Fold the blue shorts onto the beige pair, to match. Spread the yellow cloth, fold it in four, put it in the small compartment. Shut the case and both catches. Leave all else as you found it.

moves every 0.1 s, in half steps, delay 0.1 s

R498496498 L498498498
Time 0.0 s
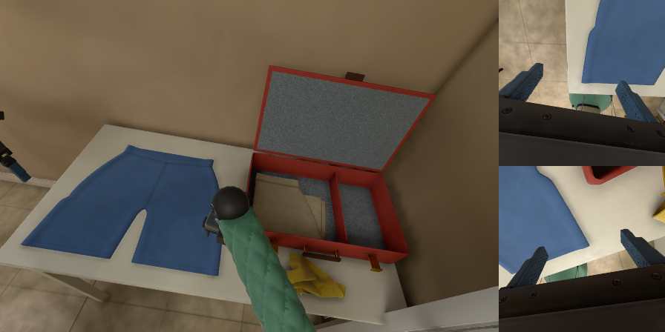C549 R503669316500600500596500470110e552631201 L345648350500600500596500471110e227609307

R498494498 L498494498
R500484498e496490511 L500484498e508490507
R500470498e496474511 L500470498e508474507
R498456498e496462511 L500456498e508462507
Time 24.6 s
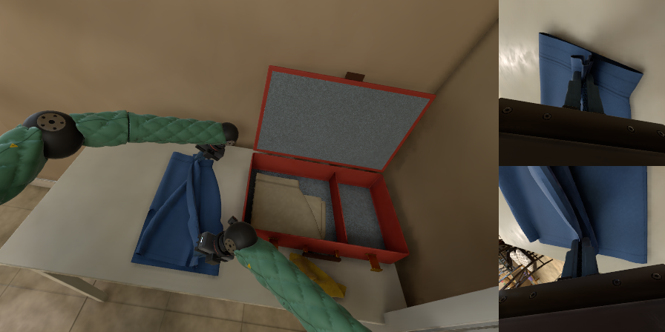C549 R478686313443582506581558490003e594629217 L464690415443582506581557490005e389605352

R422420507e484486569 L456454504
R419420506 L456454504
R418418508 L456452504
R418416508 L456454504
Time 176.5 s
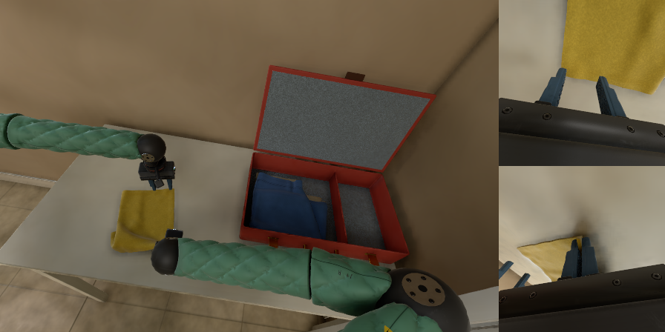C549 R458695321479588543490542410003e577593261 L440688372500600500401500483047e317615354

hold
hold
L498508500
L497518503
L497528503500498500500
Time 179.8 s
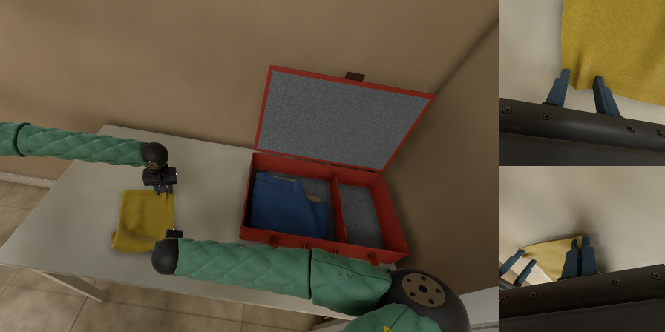C549 R458695321479588543490542410003e577593261 L440699374500600500402500483036e317621353

hold
L500502498500500500497
hold
L498502498500500500497
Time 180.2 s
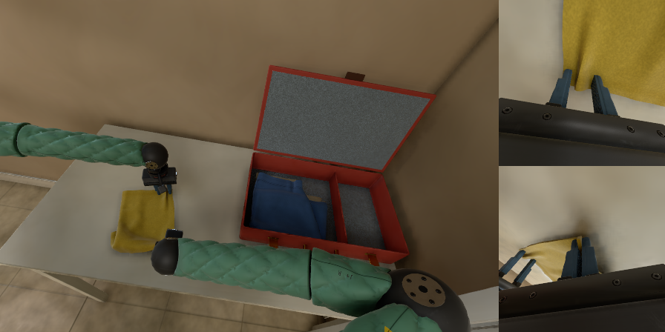C549 R458695321479588543490542410003e577593261 L440699374500600500401500483031e317621353

hold
L497504497500500500497
hold
L500502498500500500497
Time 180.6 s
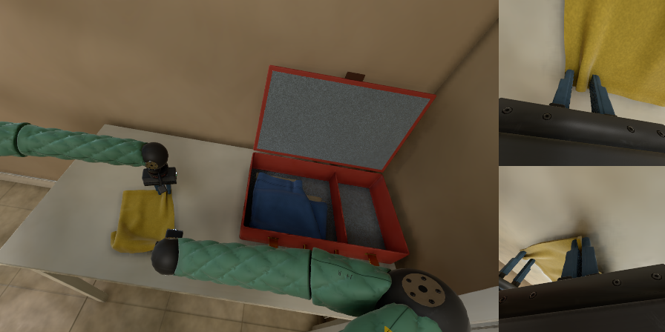C549 R458695321479588543490542410003e577593261 L440699374500600500401500483025e317621353

hold
L500502498500500500497
hold
L497504497500500500497
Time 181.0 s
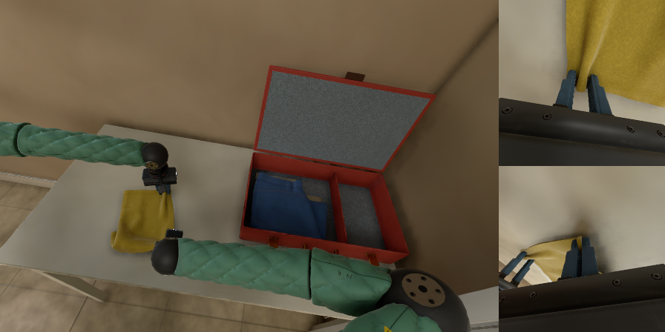C549 R458695321479588543490542410003e577593261 L440699374500600500401500483020e317621353

hold
L497502497500500500497
hold
L500504498500500500497
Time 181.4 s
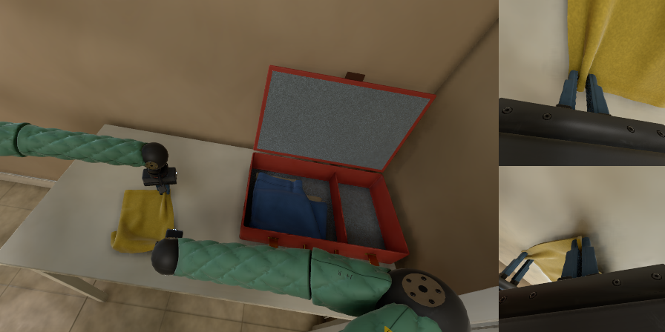C549 R458695321479588543490542410003e577593261 L440699374500600500401500483015e317621353

hold
L498502498500500500497
hold
hold
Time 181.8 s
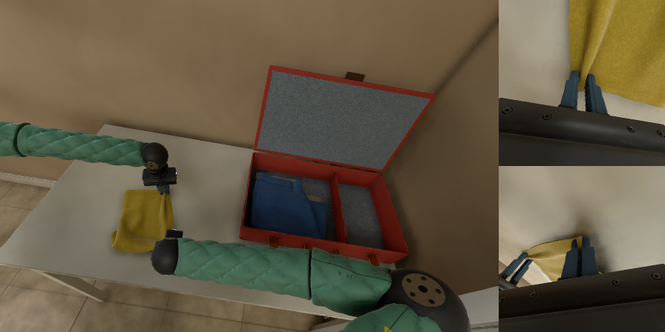C549 R458695321479588543490542410003e577593261 L440699374500600500401500483011e317621353

hold
hold
L500504498
hold
hold
L498502498
hold
hold
hold
hold
L500504498
hold
hold
L498502498
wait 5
L500504498
hold
hold
L498502498
hold
hold
hold
L500504498
hold
L498502498
hold
hold
hold
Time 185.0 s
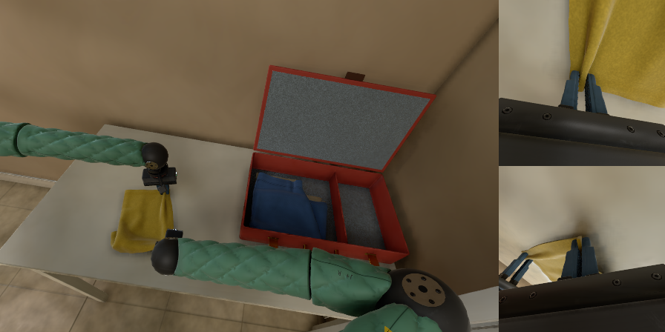C549 R458695321479588543490542410003e577593261 L440699374500600500401500483011e317621353

R500498498500500500492 L500502498500500500495
hold
hold
R498494498 L497500497
R496480499 L497488497
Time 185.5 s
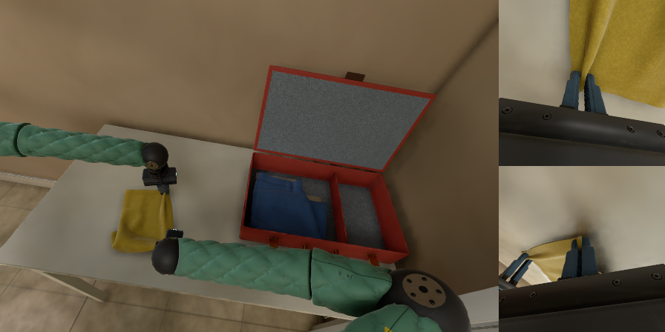C549 R458695321479588543490542410003e577593261 L440699374500600500401500483009e317621353

R496464499 L495472497500500498496
R494454499 L493456497
R491450498e498466498 L491448498
R487448499e491464504 L492446500
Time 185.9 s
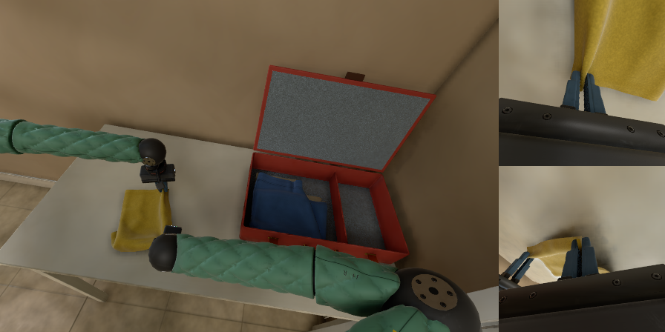C549 R457688321479588543490542410003e577589260 L439693374501600500401501483008e316619353

R485446499500502502500e492464502 L490444500
R482446502500504502500e489466506 L488444501
R476446503500504500500e481468516 L484446503500504500500
R468444505502504498500e473468526 L479444507
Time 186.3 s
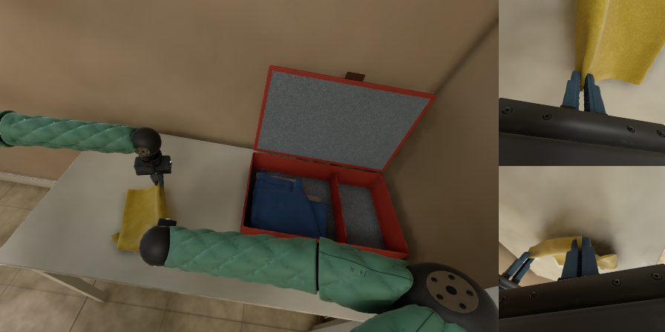C549 R454677321479588544488542410003e575581260 L437682374501600500401501483008e313614353

R461444507502506500500e468468532 L473442508500504500500
R457444508500506500500e466466532 L467440507500506500500
R451444509500506500500e461466537 L465438510500506500500
R447444510500506500500e458466540 L459442511500506500500
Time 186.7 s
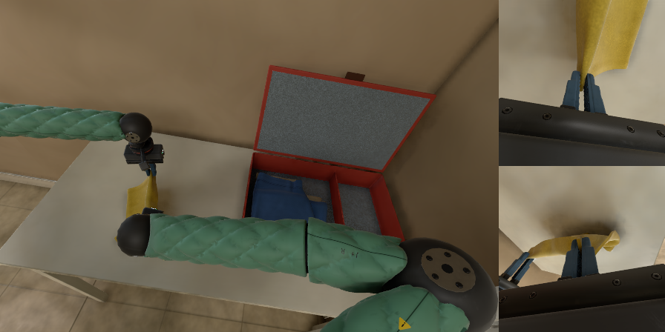C549 R445665323482588545484542411003e567571267 L430668377501600500401501488008e306607351

R445446510500506500500e456466540 L458442513498506502500
R443448511502506500500e452468541 L456442514
R441446509502506500500e448470542 L454442514500504500500
R442448509500506502500e449472538 L454444512500506500500
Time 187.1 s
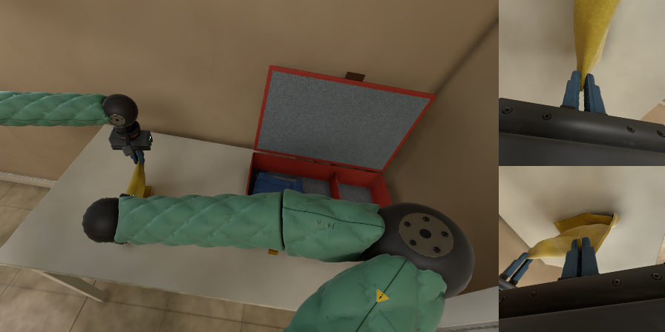C549 R433654326484588545481542412003e557562275 L421657380500600500400500491008e299602348

R445450510500506502500e450470534 L454446512500506500500
R445450510500506500500 L457446511500506500500
R444452508500506500500 L457448511500508500500
R446452508502506500500 L457450509500508502500
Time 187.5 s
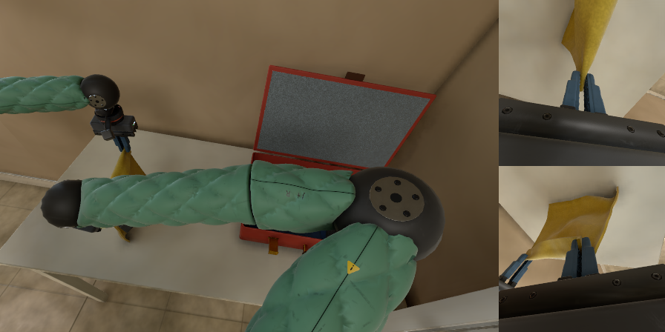C549 R422645328486588546477542412003e548556280 L413648383501600500400501495008e293598345

R448456507502506502500 L455454510500506502500
R446458508500506502500e448478526 L457454511500506500500e477484487
R446460508500506500500 L457456511500506500500
R448460507 L457458509500506500500
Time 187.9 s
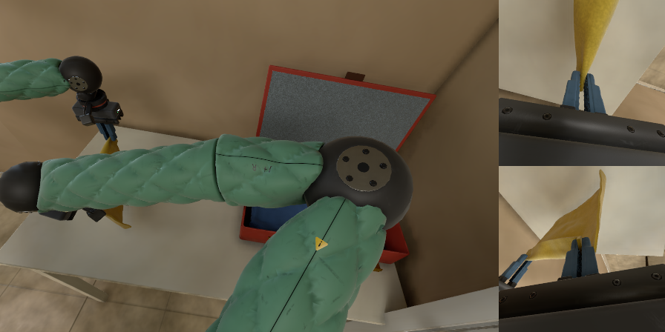C549 R409636331488588547473542413003e534548287 L402637386501600500400501501008e284594341

R451464509500504500500 L459462509500506500500
R453466508500506502500 L461464509500506500500
R456470506e455488520 L465466508500506502500
R458470505502504502500 L465470508
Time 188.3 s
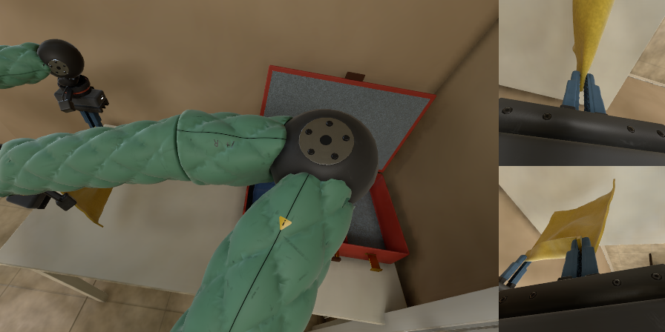C549 R400630333489588547470542414003e527545290 L394631388501600499400501504008e280593338

R460474505502504500500 L467472507500504500500
R464478504500504500500 L469474507500504500500
R470480505 L475478506
R484486501 L488486501502502500500
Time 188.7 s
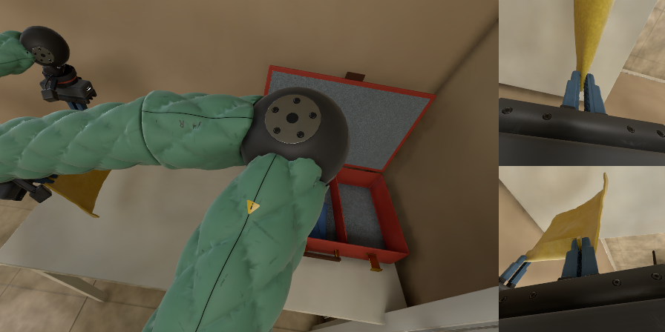C549 R392625334490588547468542415003e518541293 L387626390500600499400500507008e276591336

hold
L503496497
hold
hold
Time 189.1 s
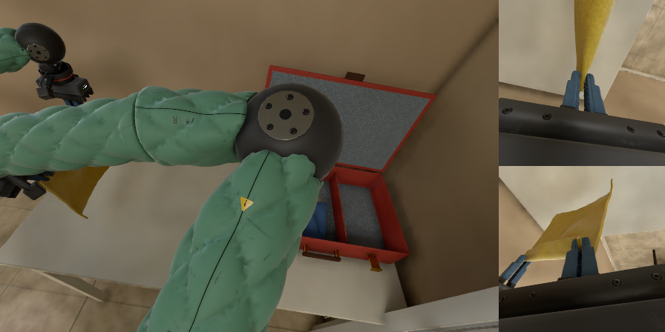C549 R391624334490588547468542415003e516541293 L386625390501600500400501508008e275591335

hold
hold
hold
hold
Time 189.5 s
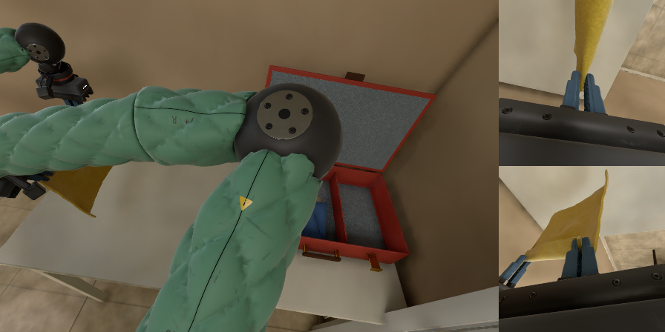C549 R390624334490588547468542415003e516541293 L386625390501600500400501508008e274591335

hold
hold
hold
hold
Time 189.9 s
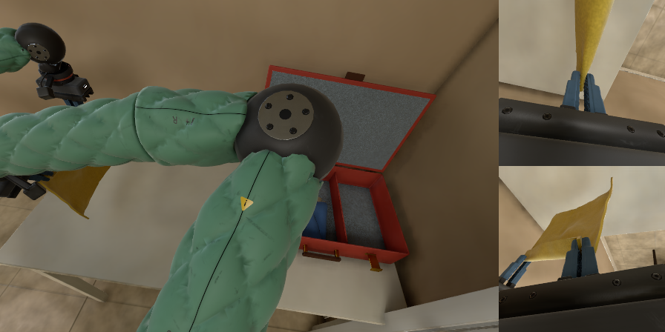C549 R391624334490588547468542415003e516541293 L386625390501600500400501508008e274591335

hold
hold
hold
hold
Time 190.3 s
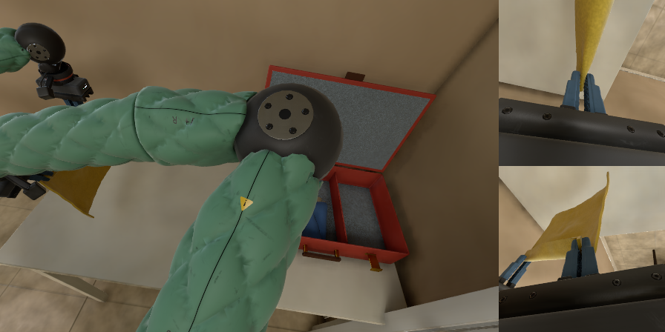C549 R391624334490588547468542415003e516541293 L386625390501600500400501508008e274591335

hold
hold
hold
hold
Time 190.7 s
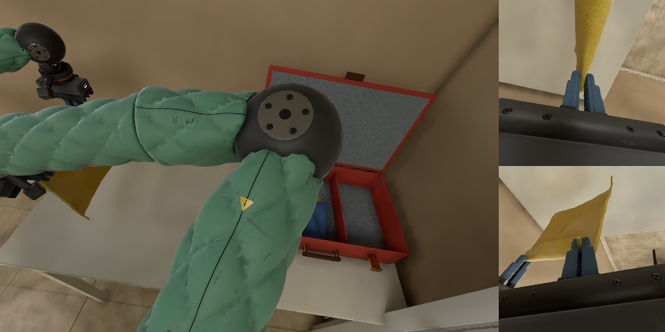C549 R391624334490588547468542415003e516541293 L386625390501600500400501508008e274591335

hold
hold
hold
hold
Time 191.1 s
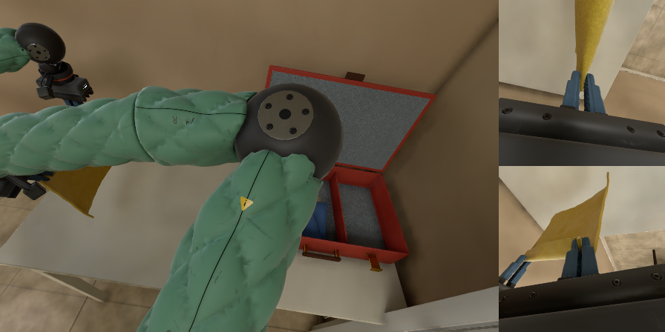C549 R391624334490588547468542415003e516541293 L386625390501600500400501508008e274591335

hold
hold
hold
hold
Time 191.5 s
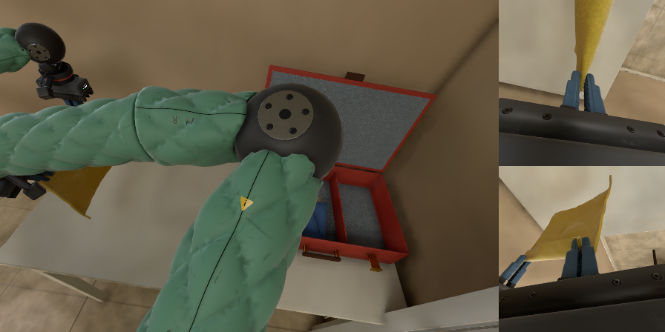C549 R391624334490588547468542415003e516541293 L386625390501600500400501508008e274591335

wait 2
R490508494 L490508494
R480520492 L481520490e488508492
R473530490500502500500 L475528489
R477530489e470516523 L477526491
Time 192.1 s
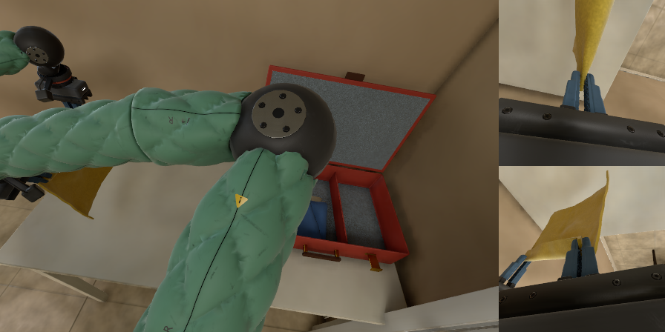C549 R388627334490588547468542415003e512542296 L384629389501600500400501508008e271592332

R483530489 L483528489498500502500
R488530490 L492528490
R496530493 L501526494
R505526495 L509526496
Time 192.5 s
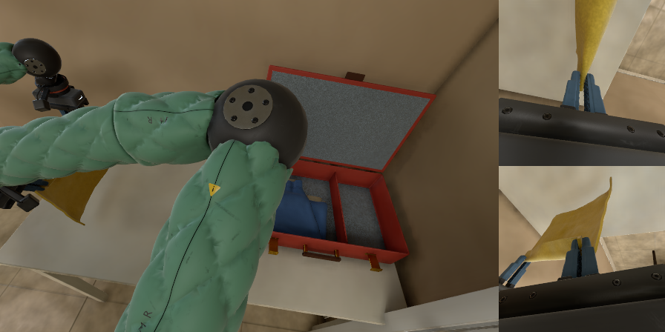C549 R384635332490588547468542415003e508545299 L380635388500600499400500508008e269595331

R518524496 L523524495
R530524495 L536522494
R544524494 L550520495
R556524494e545520490 L560522495
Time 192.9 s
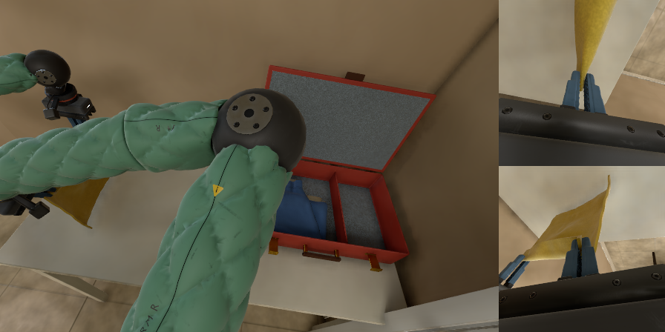C549 R387640332490588547468542415003e510547299 L384640388500600499400500508008e271596333

R564522494e554518484 L566524494
R568522493e560522483 L568524493
R566526494e558528483 L564524494
R562528494e554530484 L560526495
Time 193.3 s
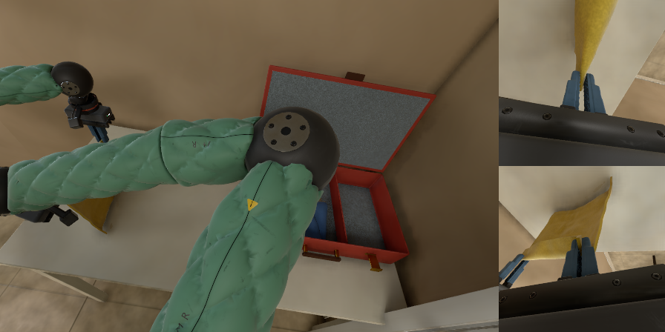C549 R400645331490588547468542415003e522550296 L397646387499600499400500508008e281598339

R558532495e550532485 L556530496
R554530496e546530486 L554532496
R554534496 L554534496502502500500
R554534496500502500500 L554532496
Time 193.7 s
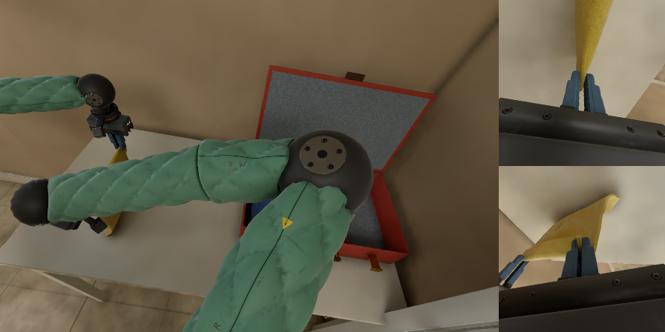C549 R412652331490588547468542415003e532554292 L409653387499600499400500508008e291601345

R554536496 L554534496e554516523
R553536497e543532482 L555534498
R554536496e543534482 L553534499
R554534496502502500500e545534482 L553536497
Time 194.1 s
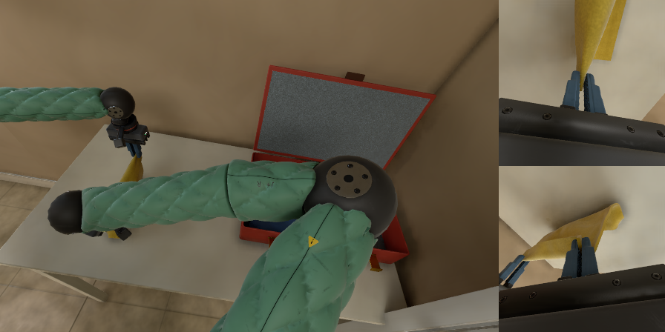C549 R423660331490588547467542415003e542561288 L420661387499600500400499509008e300603349

R553538497e543538480 L553538497
R551538499e542538478 L553536499500502498500
R553538499e540538477 L553536499
R553536497e541534474 L551534499
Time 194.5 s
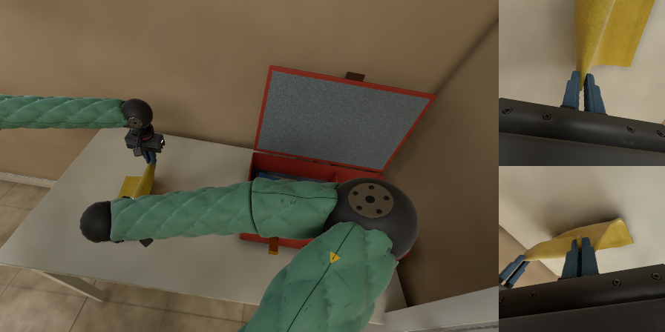C549 R434668331491587548467542416003e551567283 L431669387500600500400500509008e310606352

R551536497e538532475 L551534497
R551534497e537532473 L551536497
R549532497500502500500e535532474 L547534498
R547534498e535532474 L545534498
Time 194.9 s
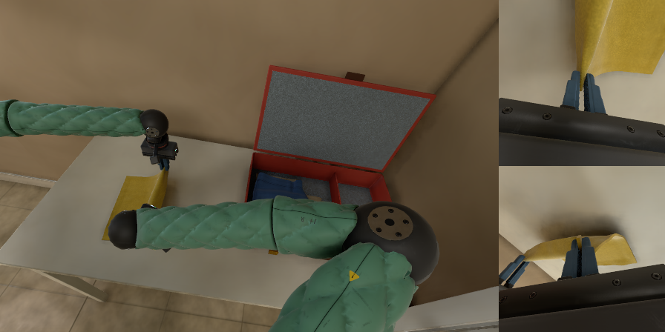C549 R445676331491587548467543416003e559572277 L442677387500600499400500510008e320610355

R545534498500502500500e530530477 L544534496502502500500
R543530499e528528477 L541534499
R540528497500502500500e526528478 L538532498500502500500
R538528498e524528478 L536530498
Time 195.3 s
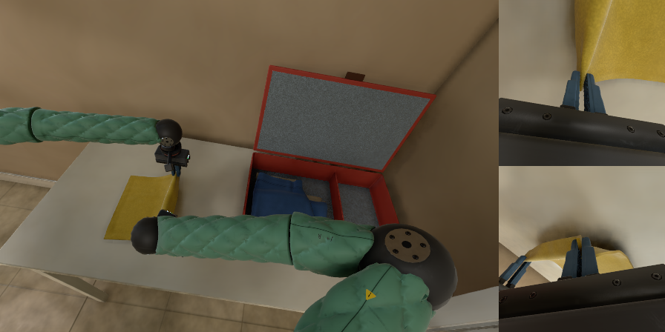C549 R455684331491588548466542416003e566577272 L452685387500600500401500510008e329614356

R538528498e525524476 L538528498
R538524498500502500500 L535524500502502500500
R536520498e530540471 L534522497
R534516499e535550466 L534516497
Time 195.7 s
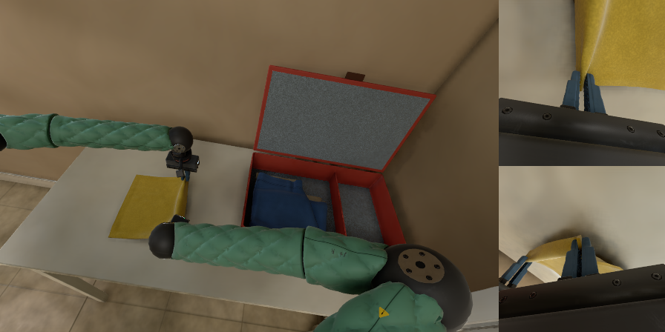C549 R464691331492588547465542416003e573584264 L460692387500600500401500512008e339619357

R534516497e532544466 L534514497
R534514497e523522472 L533512499
R530512497 L530510497
R524508499 L526508498
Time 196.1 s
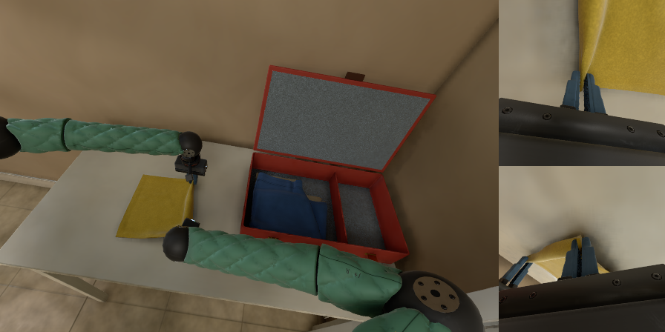C549 R472694330492588547465542416003e579590257 L468696386500600500401500512008e347621357

R514504499 L514504499
R504498499
hold
hold
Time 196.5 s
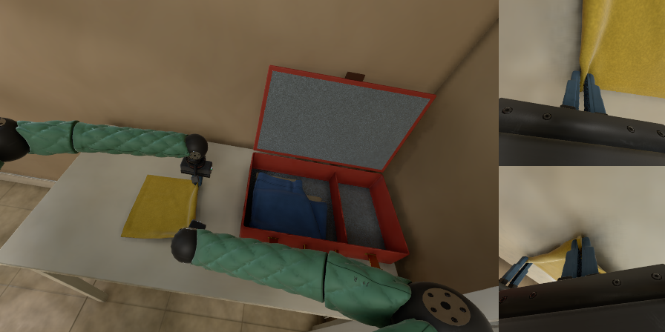C549 R475695330492588547465542416003e580590255 L471697386500600500401500512008e349621357

hold
hold
R498498498
R496498499
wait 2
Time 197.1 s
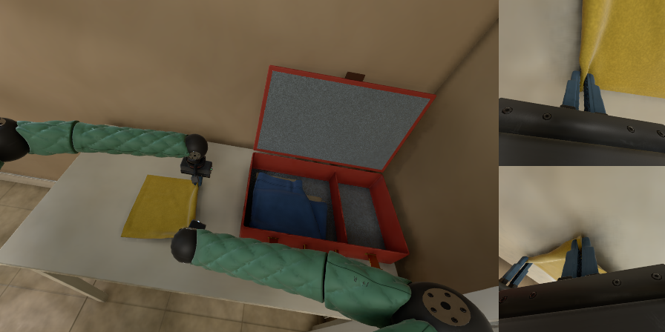C549 R475696330492588547465542416003e580590255 L471697386500600500401500512008e349621357

hold
R498494498502500500540 L500496498500500500540
R498492498502500500540 L500496498500500500540
R498492498500500500540 L498496498500500500540
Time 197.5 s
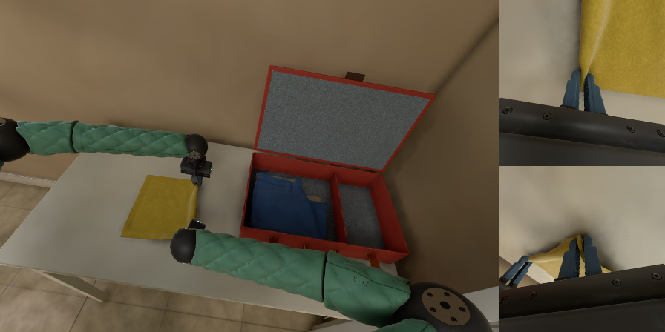C549 R474695330492587548465543417020e580590255 L471697386500600500401500512011e349621357

R498492498500502500529 L498494498500500500538
R498490498 L498490498
R498488498500500500500 L498488498
R500480492 L498478498
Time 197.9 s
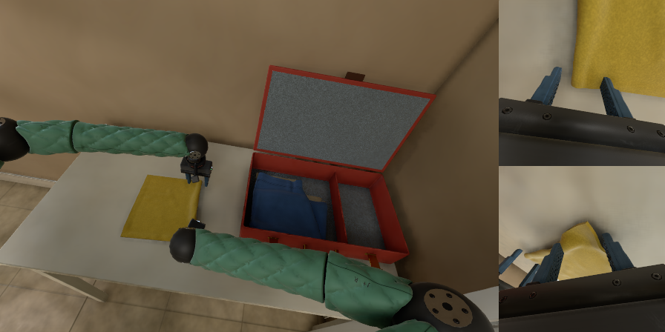C549 R474693330492587548464543417060e580589255 L471696386500600500401500512060e349621357

R500474484e502484491 L498468498
R501472477 L500460498
R501472475 L498460498
R500474482 L498464498
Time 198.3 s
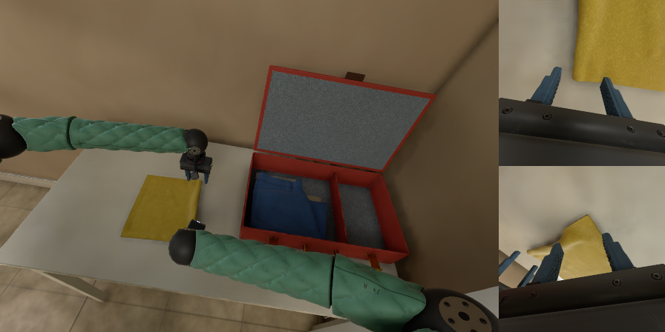C549 R475689327492587548464543417060e581587252 L471690386500600500401500512060e348619357

R499476488500498498500 L498472498
R496480493497488495500 L498480498
R495480497494478491500e498486500 L496482499
R492482500494472491500e500494500 L492484500500498500500
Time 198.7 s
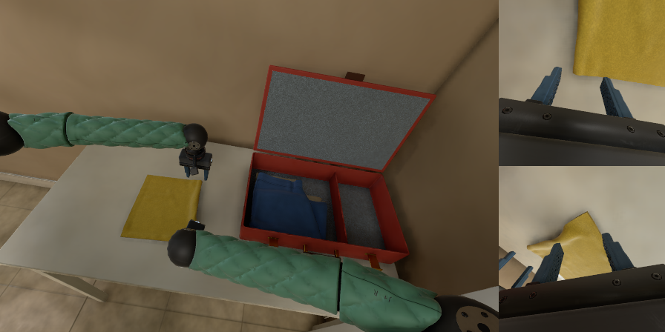C549 R475685325491588546470542414060e582583250 L471685386500600500401500512060e348616357

R489482498494470489500e493488508 L491484498
R487482499492470490500 L489484498
R485482499492470490500 L485484497500498498500
R484482501493468487500 L481484498
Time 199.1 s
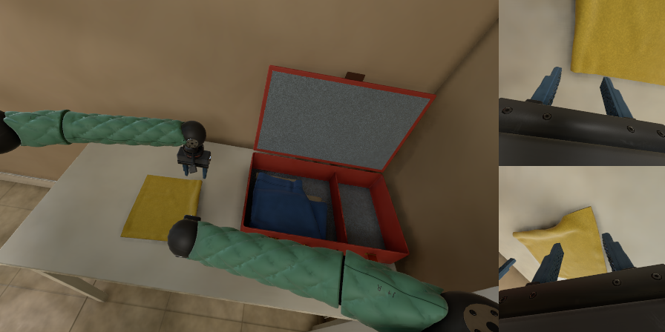C549 R473682325488591540492539408060e581580250 L469682386500600500401500511060e347615357

R482484502493468487500 L481488496
R480486502492468490500e472462531 L481488496
R480486502492466490500 L481490496500498500500
R480486502491466488500 L479490496
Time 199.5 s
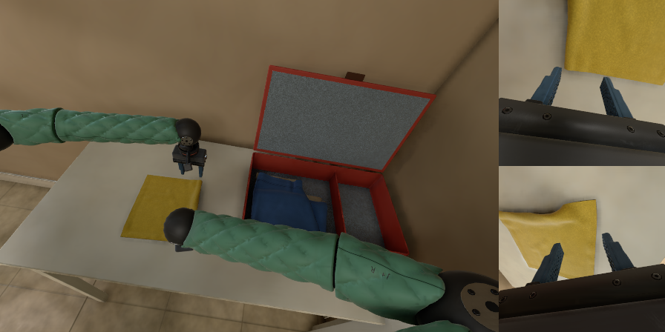C549 R469679326488594531521533408060e575569256 L465680386500600500400500509060e342614357

R480488502491468488500 L479492496
R478490503493466487500 L479492498500498500500
R480492502493466487500e463482539 L479494498
R480494502491466488500e465482538 L481496498
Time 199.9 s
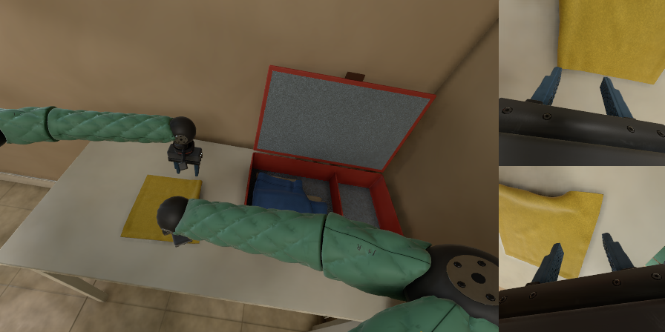C549 R466677327490597523545525414060e569564262 L461679386500600500400500508060e338614357

R480496502492468490500e469488536 L483496498
R478498501494466491500e474496532 L485496497500498500500
R480498502496466493500e476502530 L485498497
R480500502496466493500e478504529 L485498497
